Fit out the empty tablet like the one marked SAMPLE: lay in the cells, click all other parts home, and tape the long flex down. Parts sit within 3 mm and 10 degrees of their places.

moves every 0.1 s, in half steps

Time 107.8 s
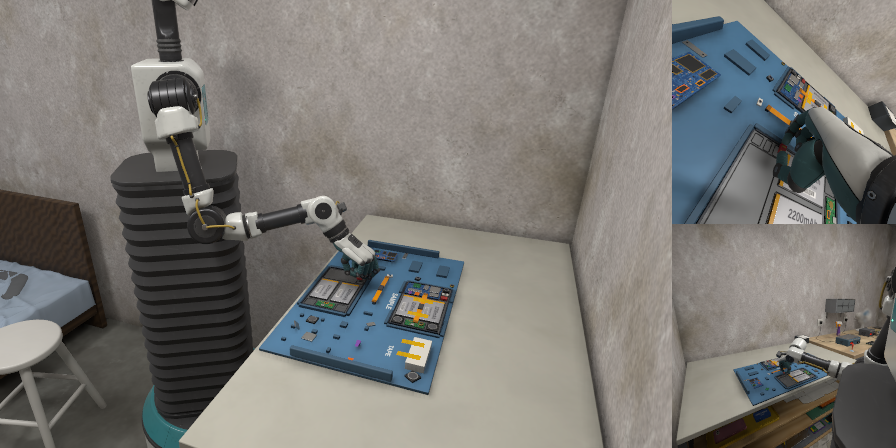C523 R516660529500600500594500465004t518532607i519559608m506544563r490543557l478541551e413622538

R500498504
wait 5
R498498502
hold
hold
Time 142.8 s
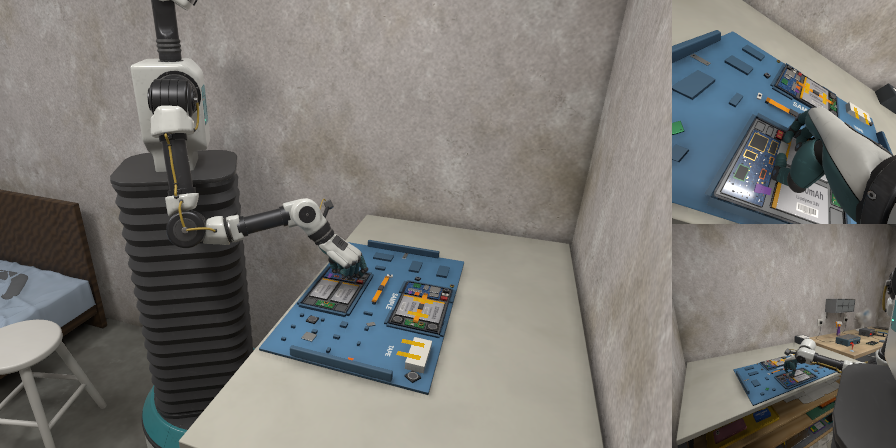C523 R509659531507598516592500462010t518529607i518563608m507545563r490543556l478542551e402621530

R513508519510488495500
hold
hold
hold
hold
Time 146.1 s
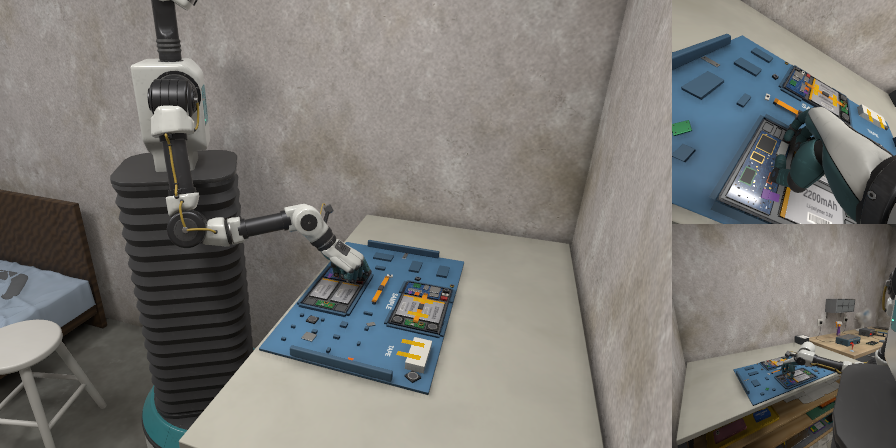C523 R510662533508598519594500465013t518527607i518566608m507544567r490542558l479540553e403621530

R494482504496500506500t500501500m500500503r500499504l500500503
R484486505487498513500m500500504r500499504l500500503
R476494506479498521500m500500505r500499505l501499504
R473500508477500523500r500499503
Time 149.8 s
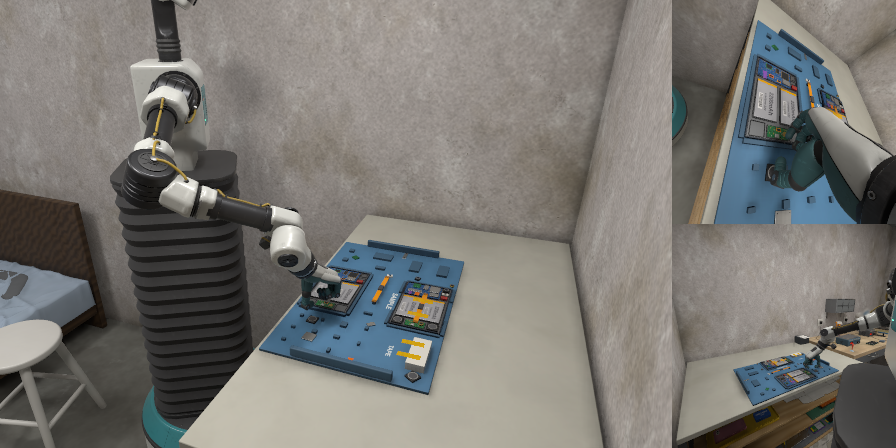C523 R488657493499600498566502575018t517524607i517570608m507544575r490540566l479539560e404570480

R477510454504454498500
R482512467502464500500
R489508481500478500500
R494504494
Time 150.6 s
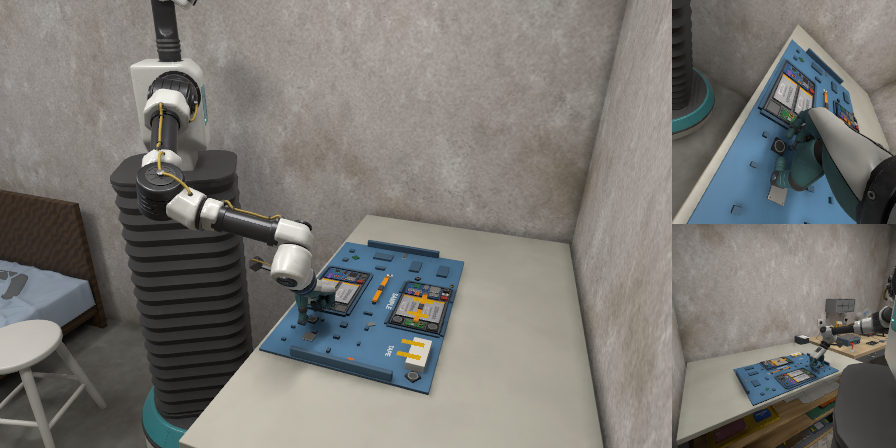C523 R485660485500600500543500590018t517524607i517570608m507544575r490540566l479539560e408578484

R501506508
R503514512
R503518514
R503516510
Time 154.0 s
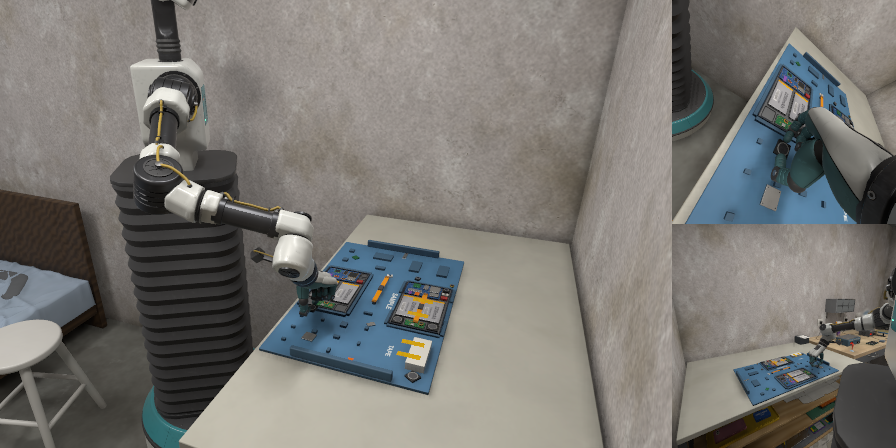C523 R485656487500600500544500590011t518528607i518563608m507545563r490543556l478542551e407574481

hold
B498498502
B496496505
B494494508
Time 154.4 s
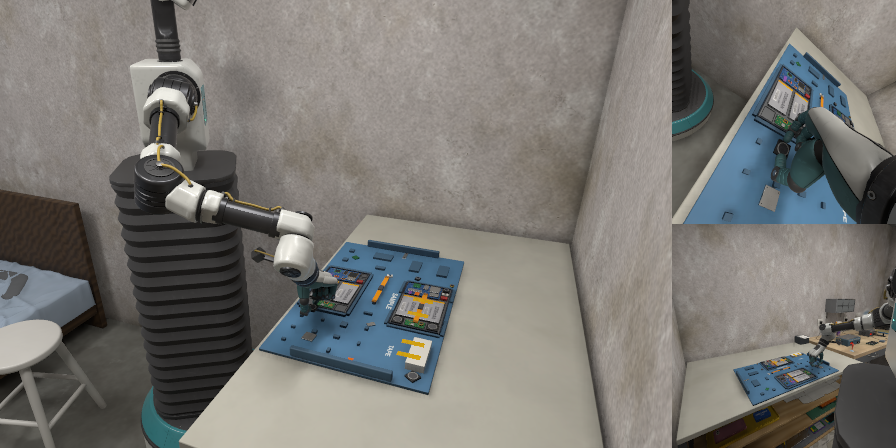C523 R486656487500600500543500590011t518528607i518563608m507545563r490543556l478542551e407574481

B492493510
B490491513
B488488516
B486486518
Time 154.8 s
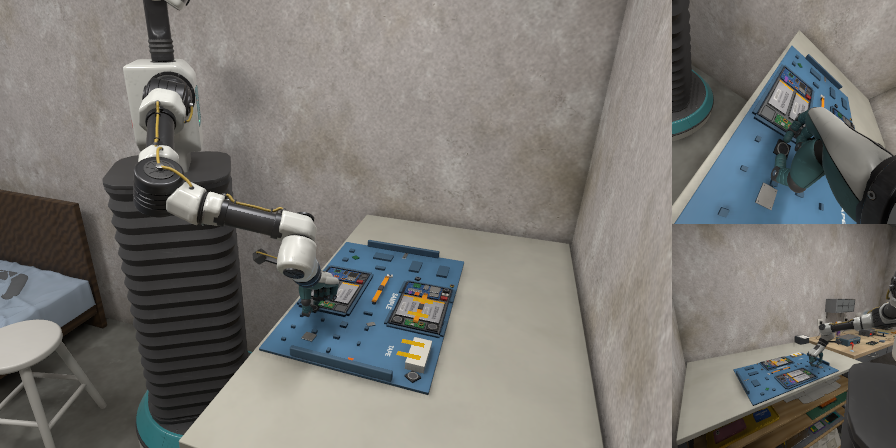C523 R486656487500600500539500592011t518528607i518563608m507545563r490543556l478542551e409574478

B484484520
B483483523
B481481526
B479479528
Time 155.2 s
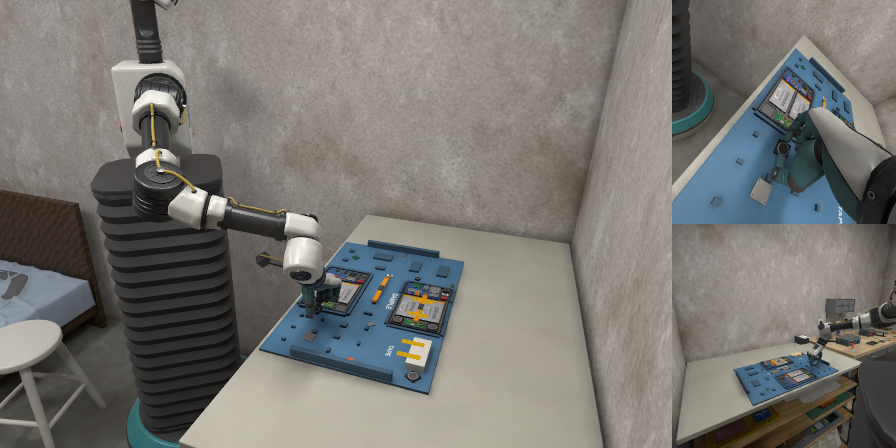C523 R488656485500600500533500594011t518528607i518563608m507545563r490543556l478542551e411574471

B477477530
B476476531
B475474534
B474473536
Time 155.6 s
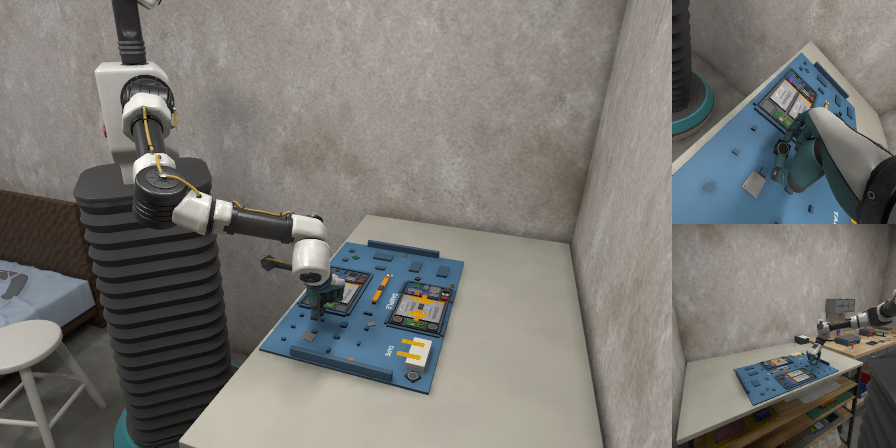C523 R490656483500600500524500597011t518528607i518563608m507545563r490543556l478542551e415574463

B472472537
B471470539
B470469540
B469469541
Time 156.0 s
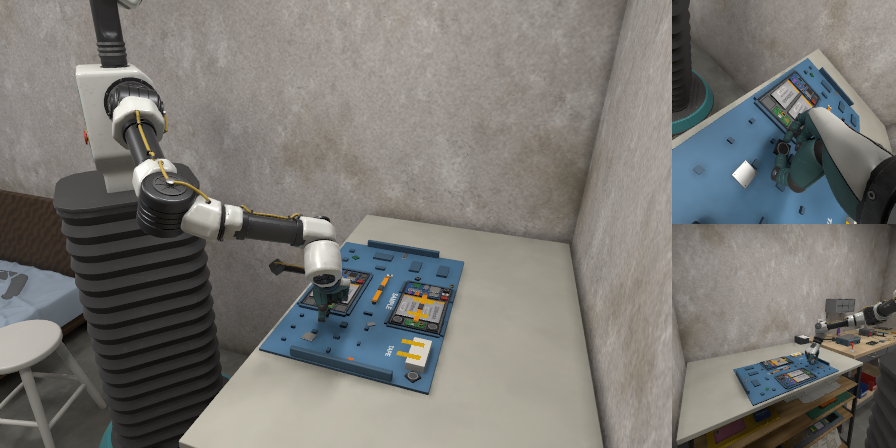C523 R493656482500600500513500599011t518528607i518563608m507545563r490543556l478542551e421574453

B468468542
B468467543
B468466544
B467466545
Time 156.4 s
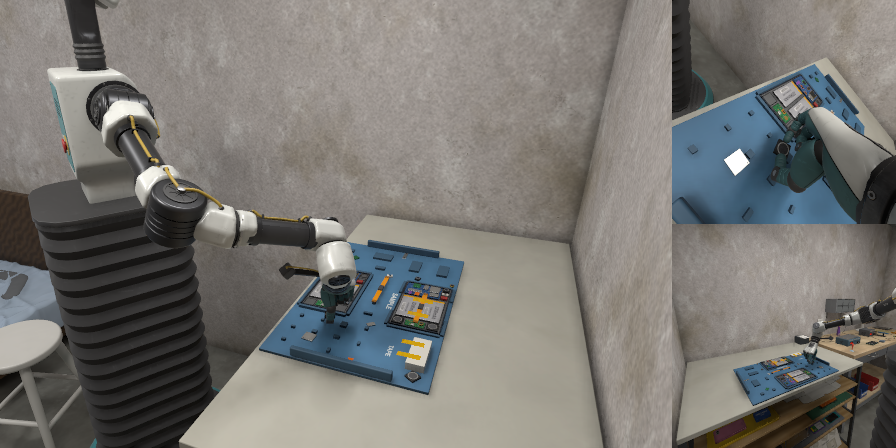C523 R497656480500600500501500600011t518528607i518563608m507545563r490543556l478542551e428574443

B467466544
B466466545
B466465545
B467466545
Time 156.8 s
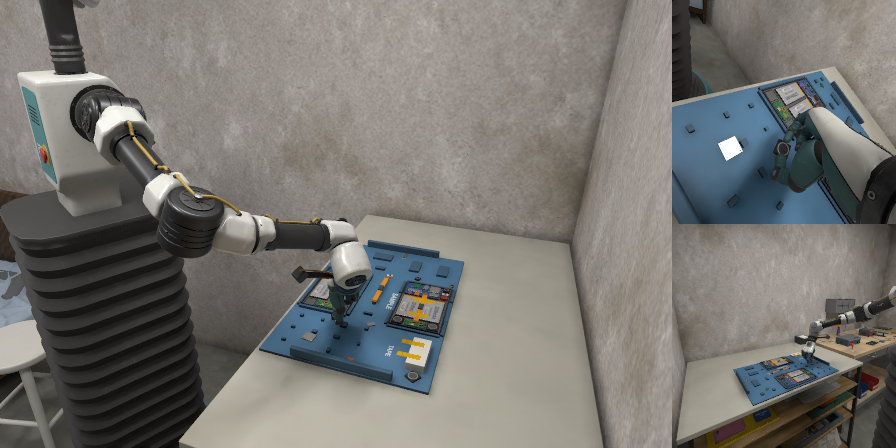C523 R501656479500600500488500599011t518528607i518563608m507545563r490543556l478542551e437574434

B467466544
B468466544
B468467543
B469468542
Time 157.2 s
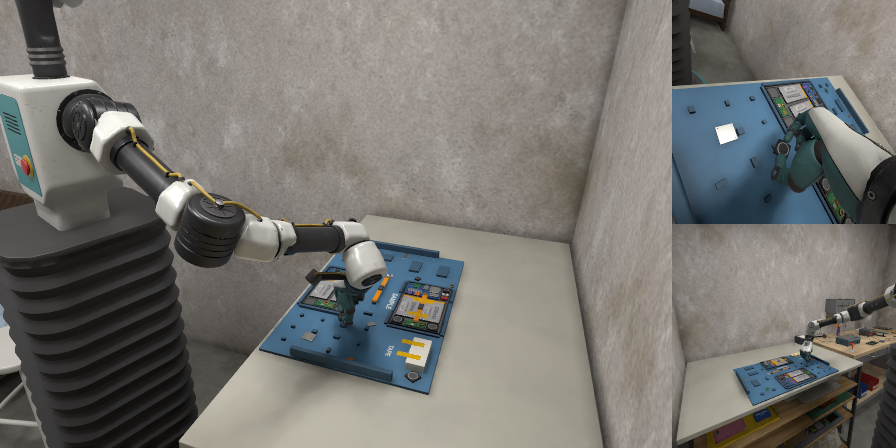C523 R505656479500600500476500597011t518528607i518563608m507545563r490543556l478542551e447574426

B469468542
B470469540
B471470539
B472472537
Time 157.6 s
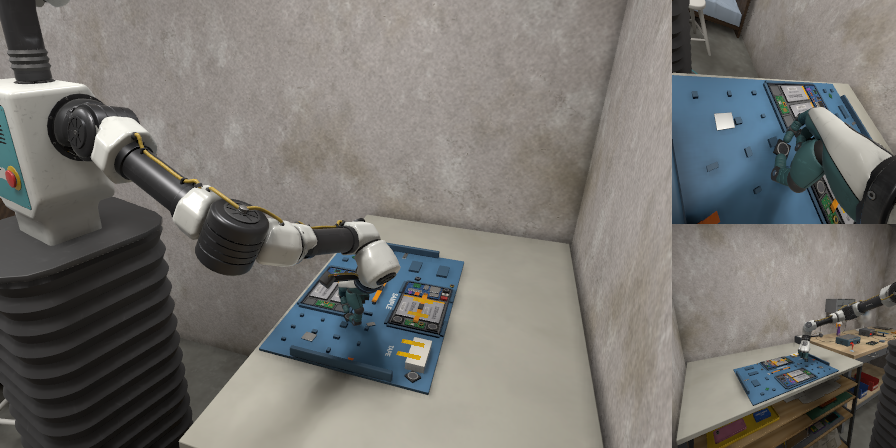C523 R508656479500600500465500594011t518528607i518563608m507545563r490543556l478542551e457574419

B473473536
B475474534
B476475532
B477477530
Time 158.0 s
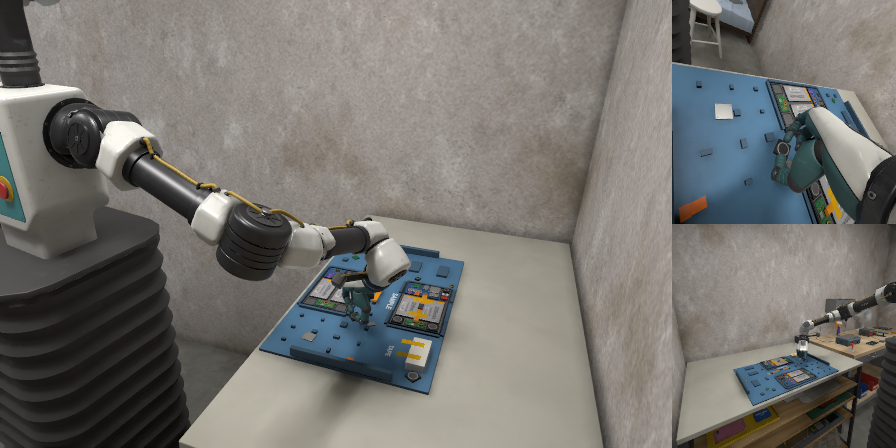C523 R511656479500600500456500590011t518528607i518563608m507545563r490543556l478542551e467574415

B478479528
B481481526
B482483524
B484484521
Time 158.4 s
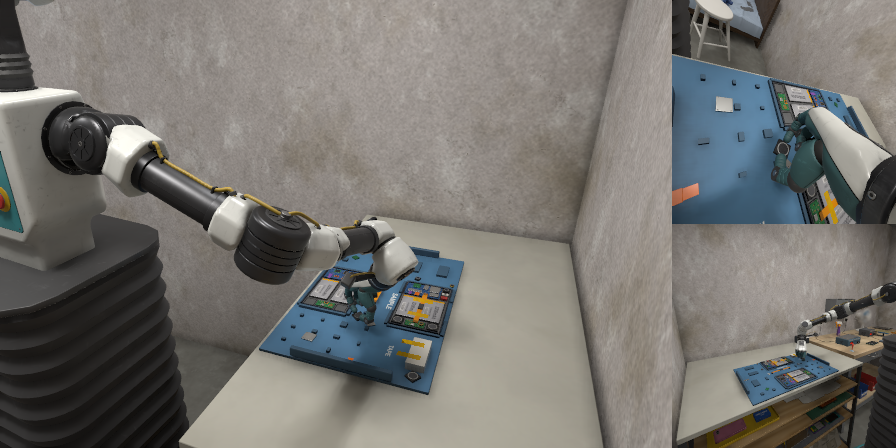C523 R513656480500600500450500586011t518528607i518563608m507545563r490543556l478542551e474574412

B486486518
B488488516
B490490514
B492492511
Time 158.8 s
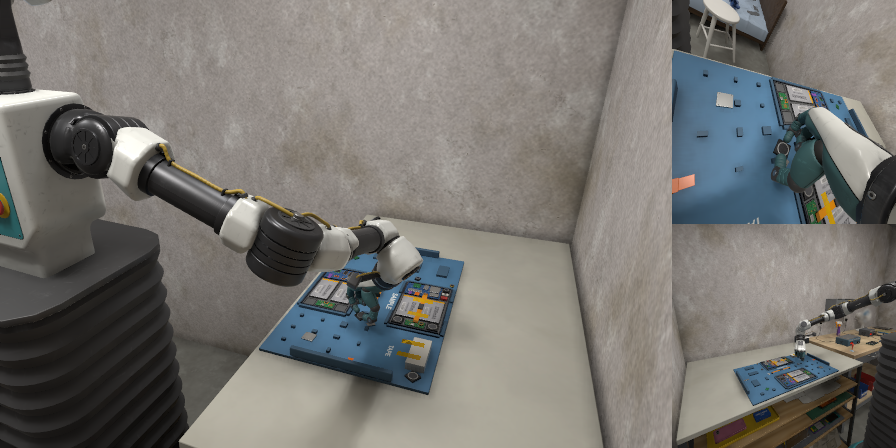C523 R515656480500600500446500584011t518528607i518563608m507545563r490543556l478542551e479574411

Rt499512494i502487494 B494494508
B496496505
hold
hold
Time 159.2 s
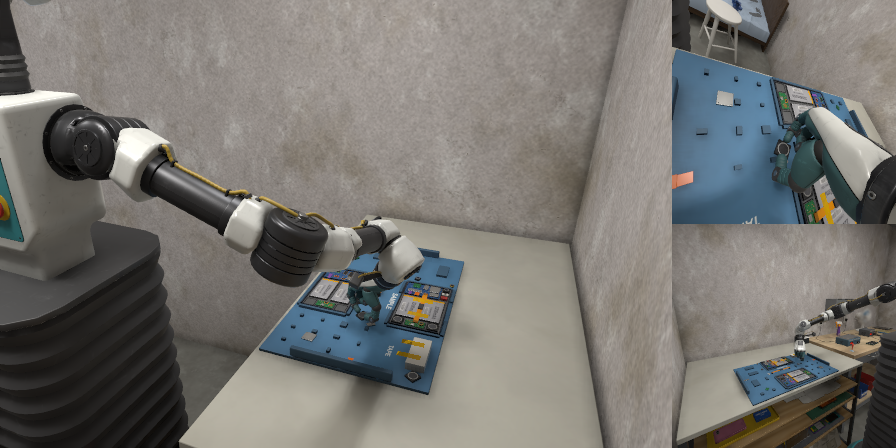C523 R515656480500600500445500583011t517528607i517563609m507545563r490543556l478542551e480574410

hold
R487498509500494500500
R477500519500488500500
R458502533500480500500
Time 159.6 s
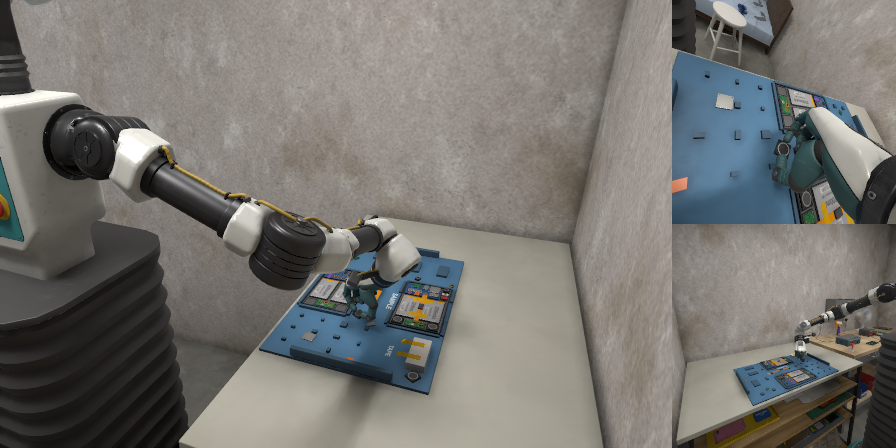C523 R512656483500600500440500580011t517528607i517563609m507545563r490543556l478542551e480576411

R443502547500472500500
R428500560500462500500
R419500569500456500500
R413498575498454500500
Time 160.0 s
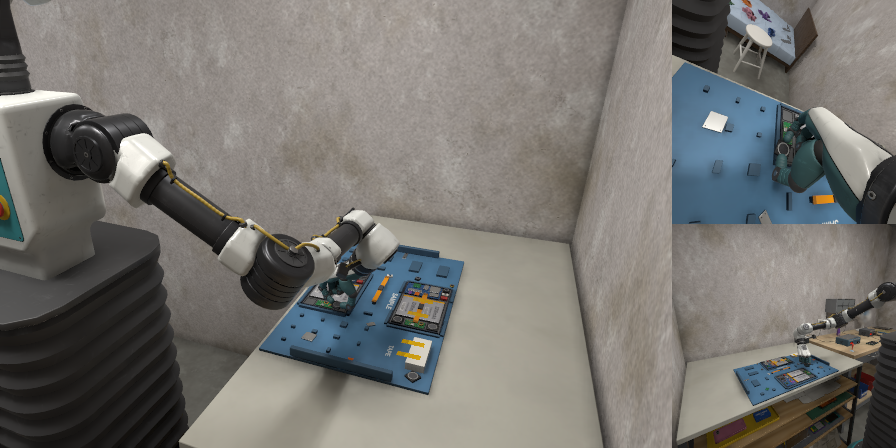C523 R498657495500600501421499562011t517528607i517563609m507545563r490543556l478542551e474589418

R413498573498454498500
R422502567500458498500
R434508556500464500500
R451512539498474502500
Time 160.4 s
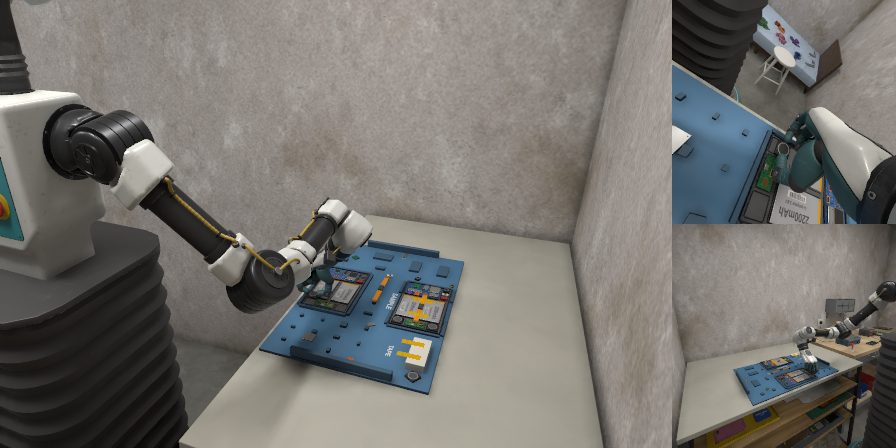C523 R483658507500600500407500538011t517528607i517563609m507545563r490543556l478542551e464604434

R466512526498484500500
R483506513500492500500
hold
hold
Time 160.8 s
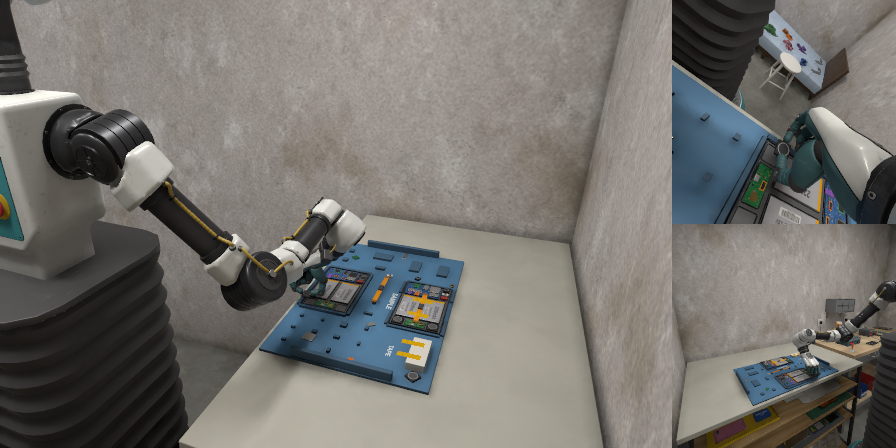C523 R481660510500600500405500532011t517528607i517563609m507545563r490543556l478542551e460608441

hold
hold
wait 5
R505500490500508500500
R511504481500514500500
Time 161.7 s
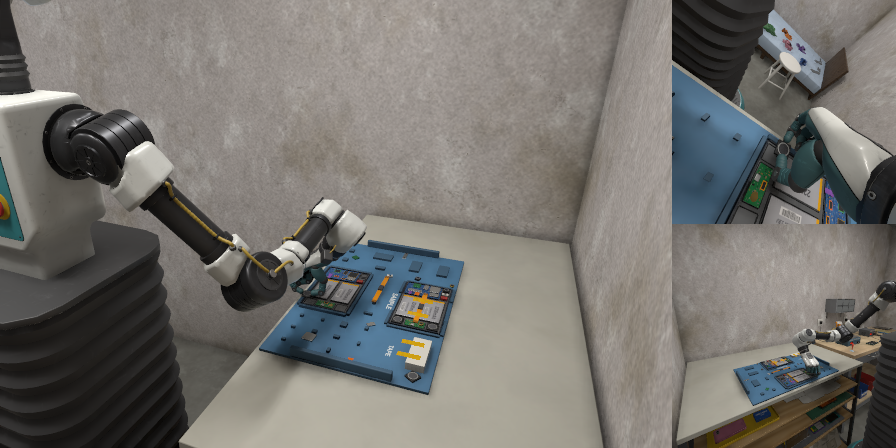C523 R481660509500600500406500534011t517528607i517563609m507545563r490543556l478542551e461608439

R509508483
R502508492
R498506500
R498506502
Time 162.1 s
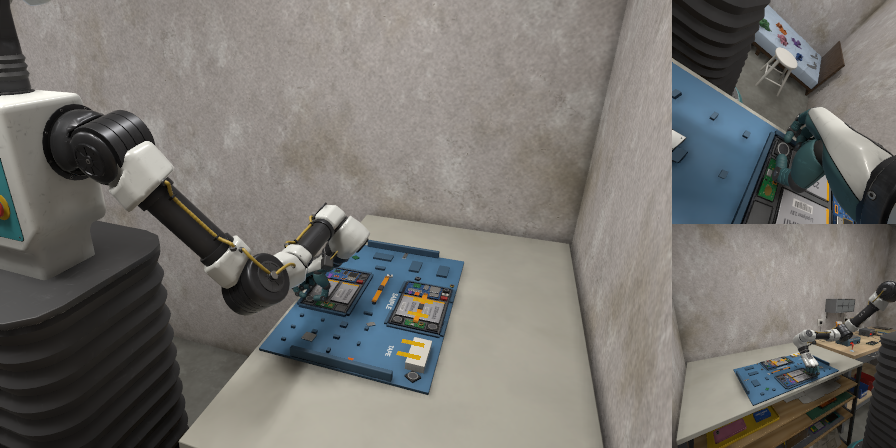C523 R483662507500600500408500538011t517528607i517563609m507545563r490543556l478542551e461607437

hold
hold
R498498500
hold
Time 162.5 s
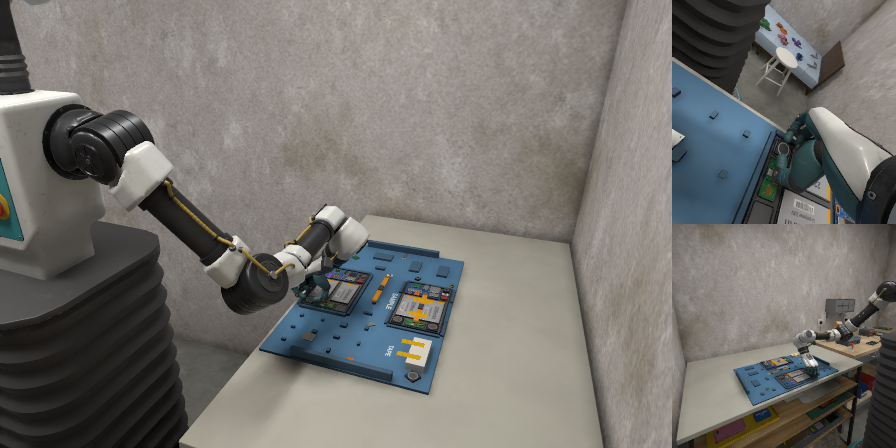C523 R483663507500600500408500538011t517528607i517563609m507545563r490543556l478542551e461607437

hold
hold
Rt501509496i502490495
Rt500503499i500496499
Rt500499500i500501500
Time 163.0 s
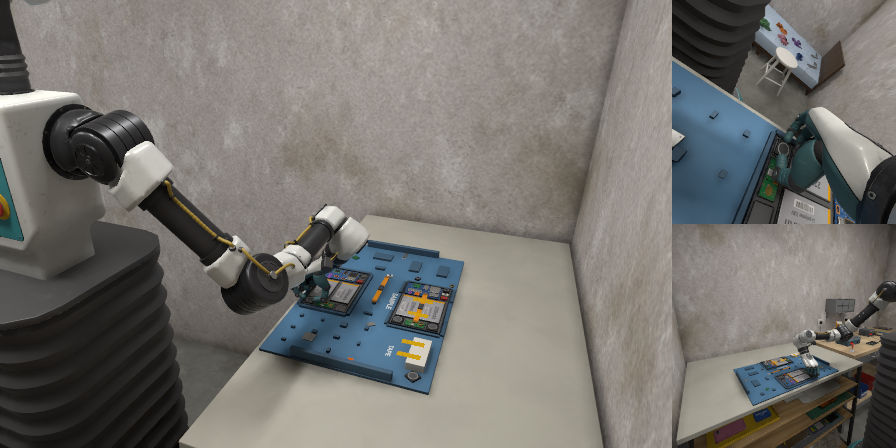C523 R483663507500600500408500538011t517528607i517563609m507545563r490543556l478542551e461607437

Rt500497500i500503500
hold
Rt500499500
Rt500501500
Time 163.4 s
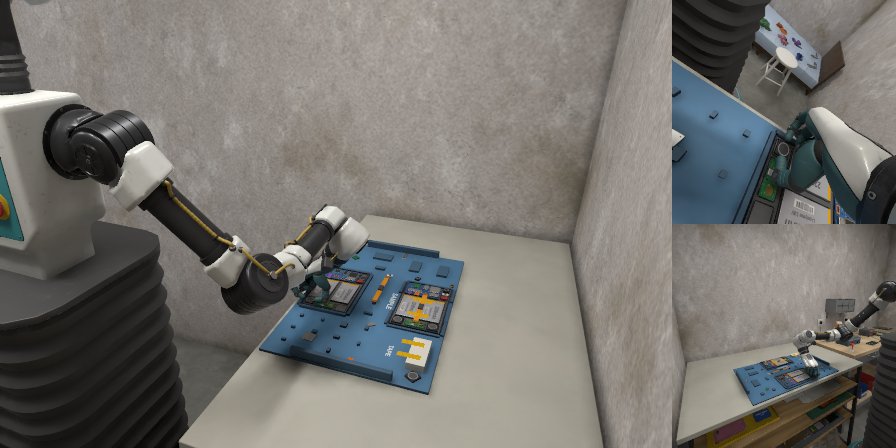C523 R483663507500600500408500538015t517526607i518566608m507545563r490543556l478542551e461607437

R498488500
R498480500500500498500
R508482499498500494500i499501500m500499503r500499502l500499501
R518490497497500490500t500501499m500499507r500498504l501498505
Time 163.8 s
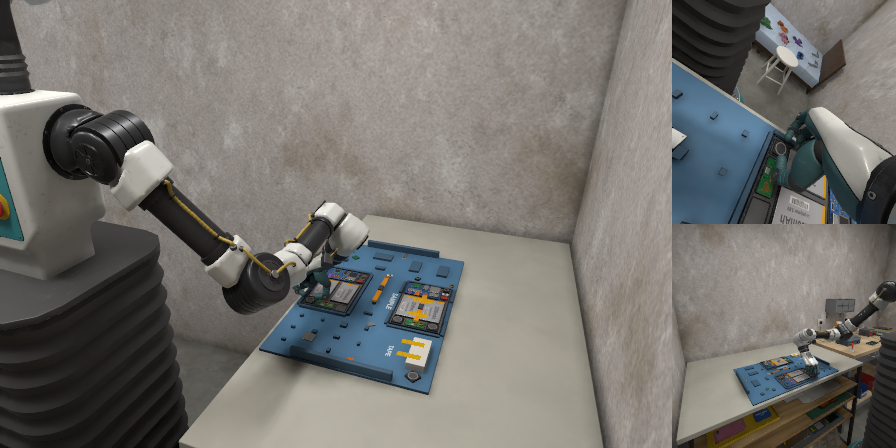C523 R484661507502600499408502538014t517527607i517567609m507544565r490542557l478541552e462606436

R526498496495500490500i500500499m500498507r500499503l500499503
R524502496495500490500i500499499m500500506r500499506l501498503
R514504497m500500504l501498503
R504506500500500496500r500499505
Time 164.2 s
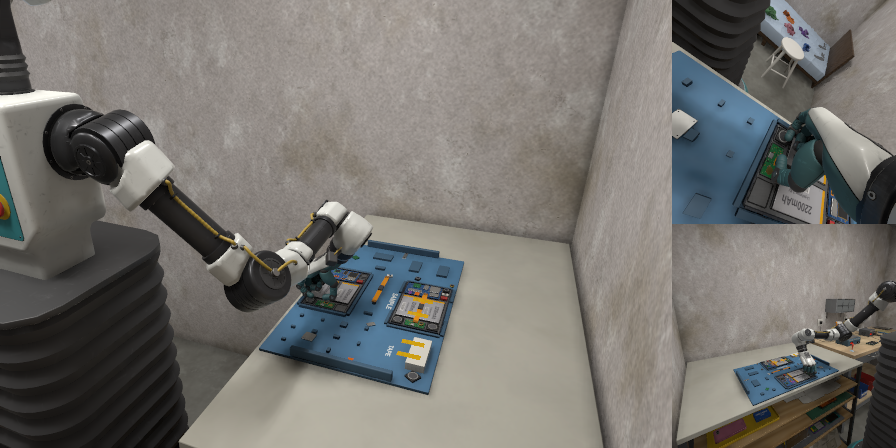C523 R488661506507600496408508538013t517527606i517566608m507543573r490540564l479539557e462606438

R496510500500500498500m500500502r500500502
R492516499498500498500r500500501l500500502
R494524498498502498500
R494528496498502498500
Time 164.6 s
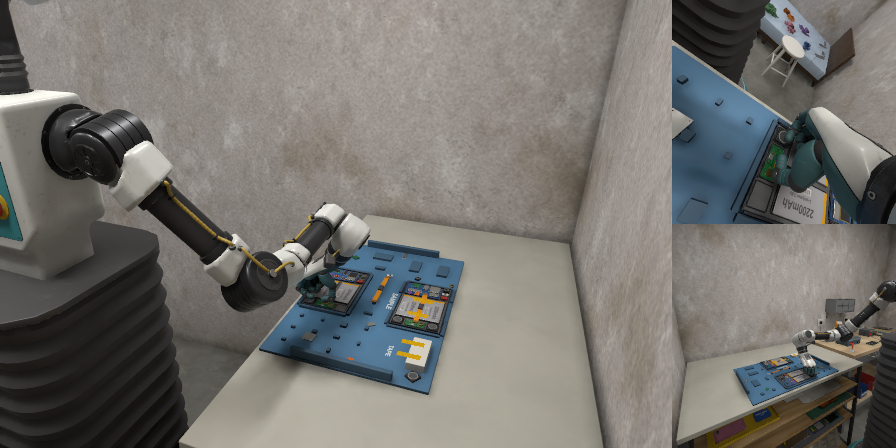C523 R488663507508600497408509539010t517528606i519562603m507543574r490540565l479538559e461607439

R498526494t501500500i499504505l500501501
Ri498506507
R501522492496500498500i498508508
Ri498509509
Ri497510510
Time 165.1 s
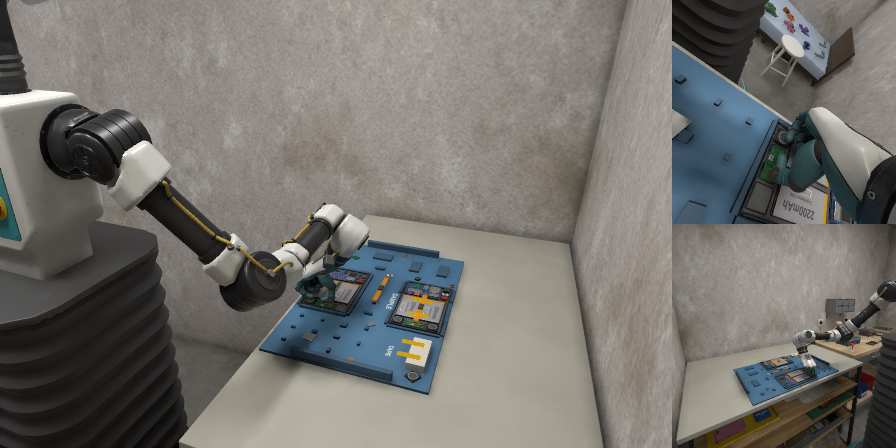C523 R487663507508600497408509539010t518528606i519561602m507543574r490540565l479539560e461608439

R501516492498500498500t500502499i499505506
R502504494t500505498i499501504m500500498r500500499l500500498
R502494494498500500500t500509497i500497502m500500497r500500497l501500497
R502486494500498500500t501510497i501494500m500500497
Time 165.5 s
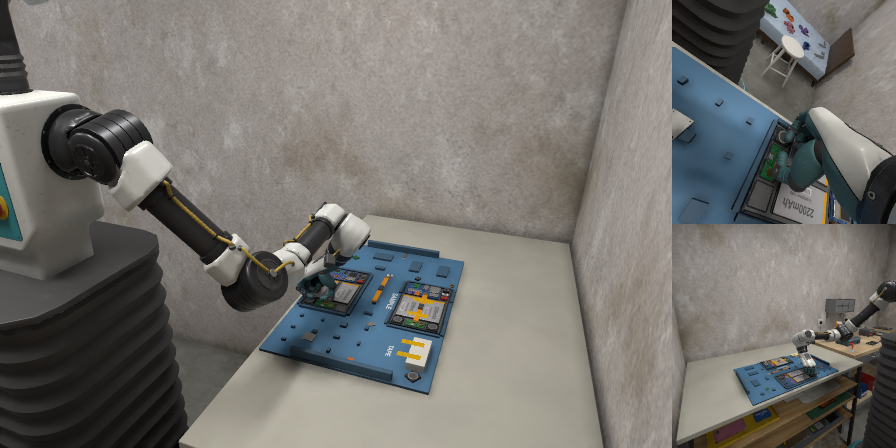C523 R488663506508600496408509539005t518533604i518562605m507544572r490540564l479539558e461607439

R502478496t500497502i500502503m499500502r500500502l500500502
R498468500i499505503m499500502r500500502l500500502
R498468494m500500502r500500502l500500502
R503476482498500500500m500500501
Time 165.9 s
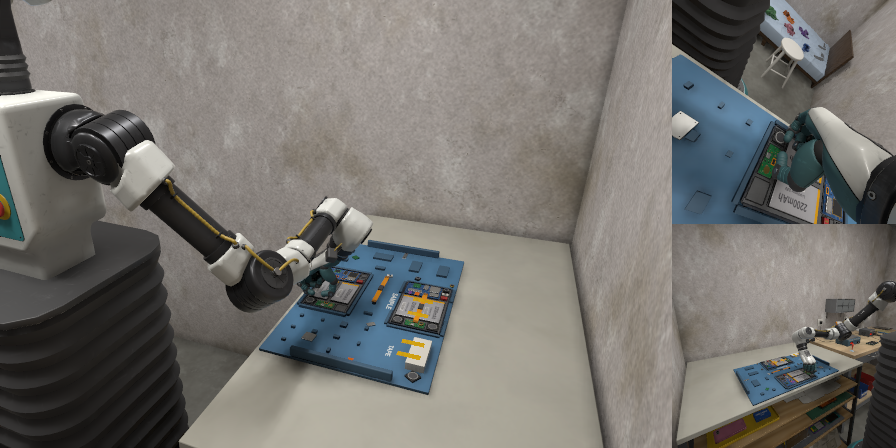C523 R488658506508600497408509538008t518531606i518564608m506543573r490540565l479539559e464605436

R512486461496498502500
R520494439496496506500
R527498416494496508500
R534498398492496507500
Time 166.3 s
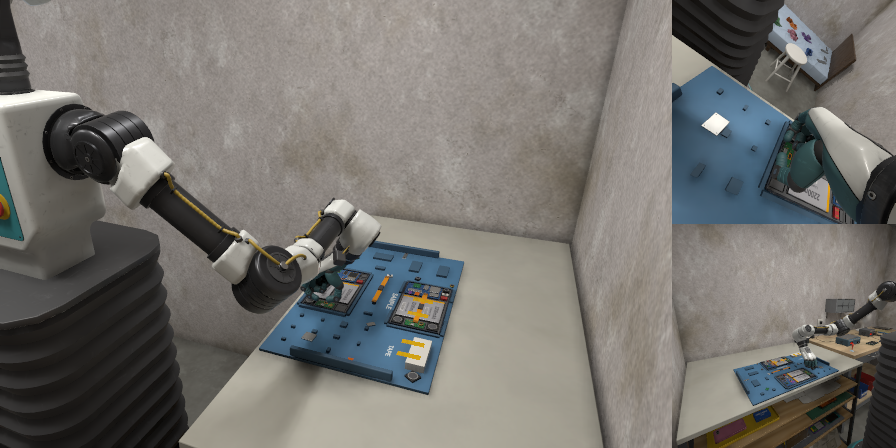C523 R492657494505600494407507536009t518530606i518564608m506543574r490540566l479539560e469599427

R537496388489496509500
R537496384489494509500
R537496386489494509500
R537496386490494507500
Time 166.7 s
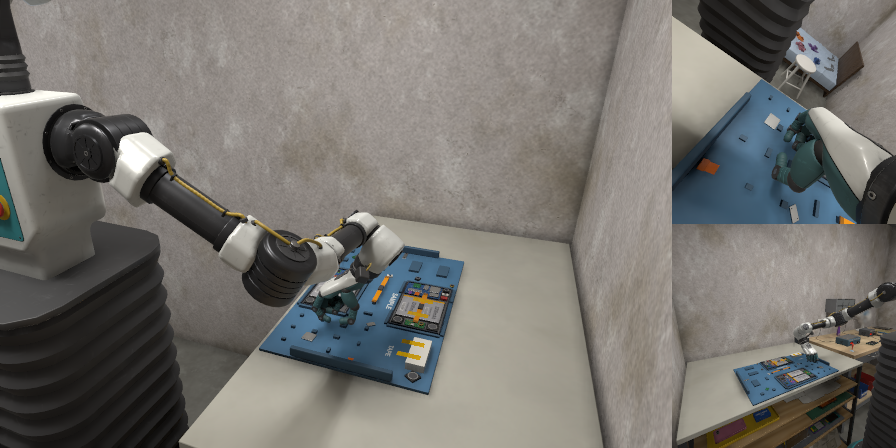C523 R500657471500599487405504532009t518530606i518564608m506543574r490540566l479539560e476585415

R535502396492496507500
R530510406492496507500
R523516425494496506500
R515516447494498504500
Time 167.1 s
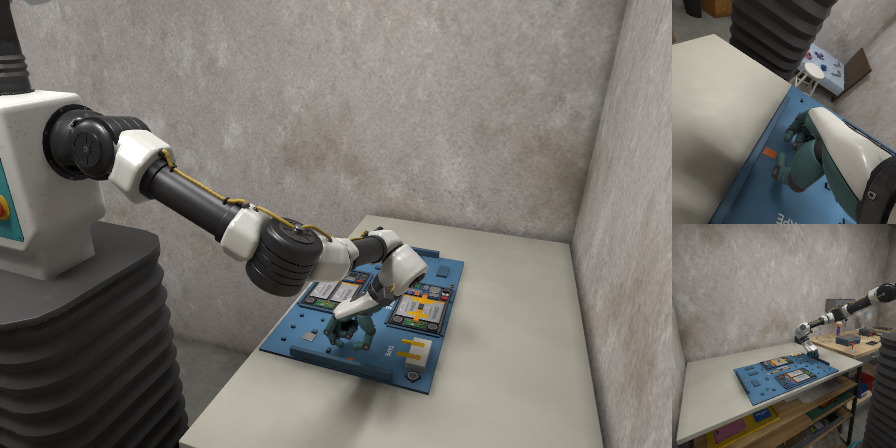C523 R507659452495598482404501529009t518530606i518564608m506543574r490540566l479539560e478579411

R508510470496498502500
R501502488
hold
hold
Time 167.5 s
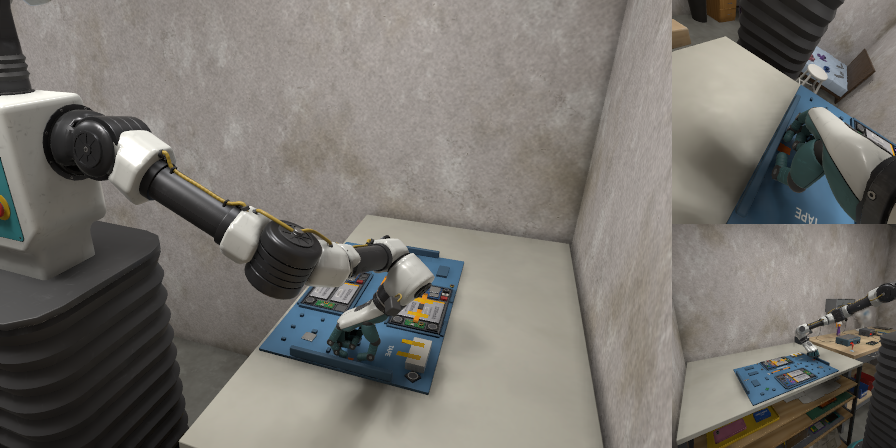C523 R508661448494598480404500528009t518530606i518564608m506543574r490540566l479539560e478580411

hold
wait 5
R490508501
R486518503
R486520503
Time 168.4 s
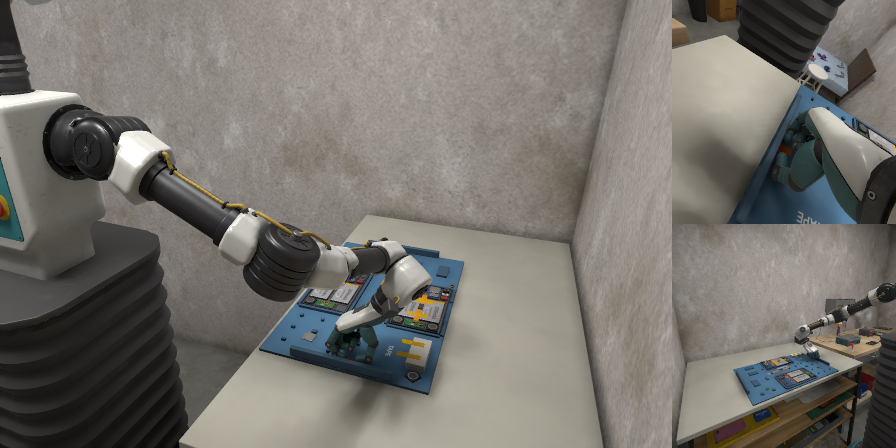C523 R507663448494598480404500528009t518530606i518564608m506543574r490540566l479539560e477582412

R492512503
R496506502
hold
hold
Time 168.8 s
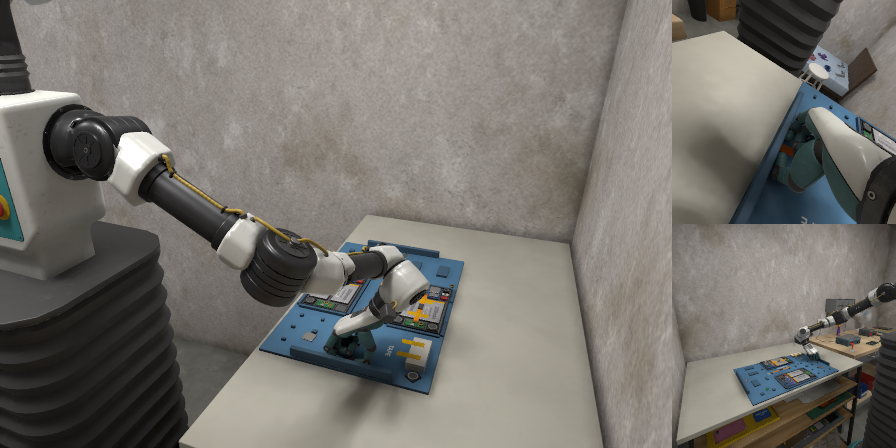C523 R506665448494598480404500528009t518530606i518564608m506543574r490540566l479539560e476584412

hold
Rt500505500i501495500
hold
Ri501495500
Ri500495500
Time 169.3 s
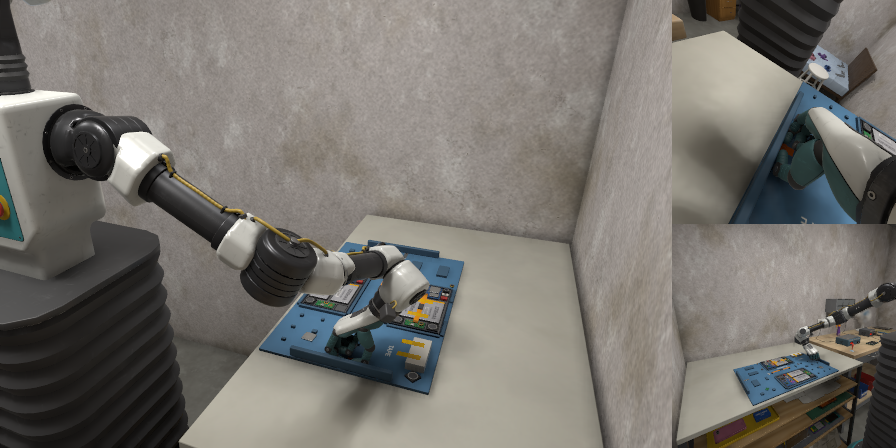C523 R506665449494598480404500529003t518534607i519560608m506543574r490540566l479539560e476584412

Rt500501500i500495500
Rt500498499i500498499
Rt501502498i501496497m500500498r500500498l500500498
Rt501506496i501494495m500500497r500500497
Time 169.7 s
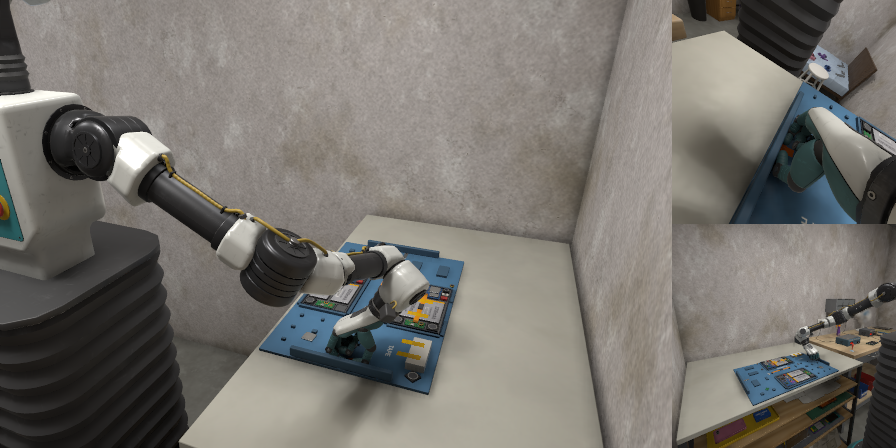C523 R506665448494598480404500529003t518533606i519558608m506543573r491540564l479539558e476584412

Rt500504498i500496498m500500497l501500497
R496492500t500502499i500497499m500500497r500500497
R496482500m500500497r500500497l501501498
R498474500t500505498i501495498m500500497l500500498
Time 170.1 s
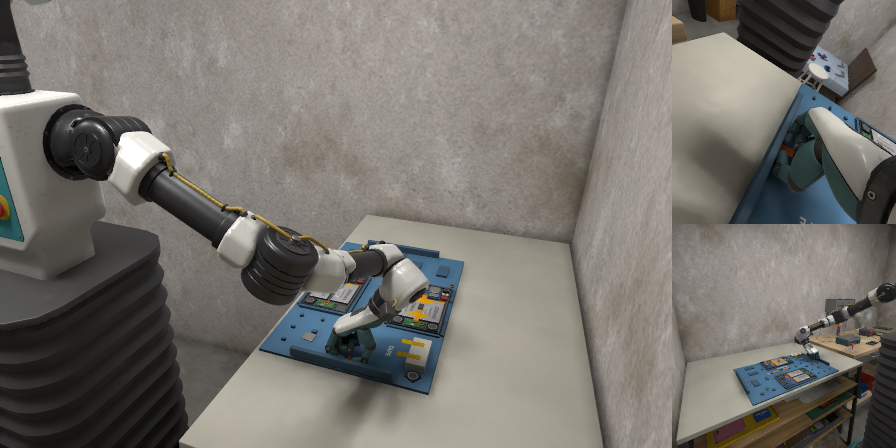C523 R506663448494598480404500528003t518533606i518558608m506543569r491540561l479540556e476583412

R498466504500506500500m500500497r499500497l500500498
R495460514500514500500i501494498m500500497l500500498
R496462526500526500500m500500497r500501497l500501498
R497478540500540500500t500506497i501494497m500500497l500501498
